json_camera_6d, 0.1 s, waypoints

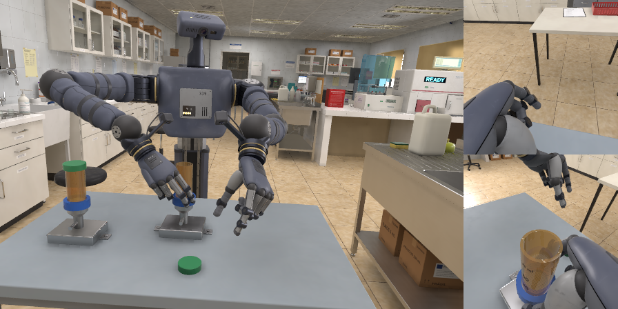R -127 106 824, 39 80 46, 51 23 -83, 61, tips 15 9 125, 24 85 126, 6 84 125, -10 40 66, -21 39 59. L -7 127 628, -51 86 -5, -48 -23 85, 47, tips 15 -4 124, 15 -89 125, 6 -43 74, -10 -40 66, -21 -39 60. Base. Camera 408, 5 -97 -24
{"right": {"position": [-0.127, 0.106, 0.824], "rotation": [0.766, -0.559, 0.317, 0.512, 0.233, -0.827], "gripper": 0.061, "thumb": [0.015, 0.009, 0.125], "index": [0.024, 0.085, 0.126], "middle": [0.006, 0.084, 0.125], "ring": [-0.010, 0.040, 0.066], "little": [-0.021, 0.039, 0.059]}, "left": {"position": [-0.007, 0.127, 0.628], "rotation": [-0.717, -0.458, -0.526, -0.475, -0.230, 0.849], "gripper": 0.047, "thumb": [0.015, -0.004, 0.124], "index": [0.015, -0.089, 0.125], "middle": [0.006, -0.043, 0.074], "ring": [-0.010, -0.040, 0.066], "little": [-0.021, -0.039, 0.060]}, "base": [0.000, 0.000, 0.000]}

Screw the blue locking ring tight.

{"right": {"position": [-0.126, 0.106, 0.824], "rotation": [0.601, -0.617, 0.509, 0.745, 0.200, -0.637], "gripper": 0.061, "thumb": [0.015, 0.009, 0.125], "index": [0.024, 0.084, 0.126], "middle": [0.006, 0.084, 0.125], "ring": [-0.010, 0.041, 0.066], "little": [-0.021, 0.039, 0.060]}, "left": {"position": [-0.007, 0.128, 0.628], "rotation": [-0.717, -0.458, -0.526, -0.475, -0.231, 0.849], "gripper": 0.047, "thumb": [0.015, -0.004, 0.124], "index": [0.015, -0.089, 0.125], "middle": [0.006, -0.043, 0.073], "ring": [-0.010, -0.041, 0.065], "little": [-0.021, -0.039, 0.060]}, "base": [0.000, 0.000, 0.000]}
